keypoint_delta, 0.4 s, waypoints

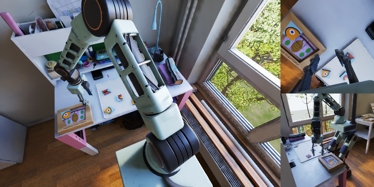R -326 649 418, -1 100 6, 8 -6 100, 66. Base. Head -22 55. Camera 728, 0 82 57, 100 0 0

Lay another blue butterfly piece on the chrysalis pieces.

R617499594468498505545503480
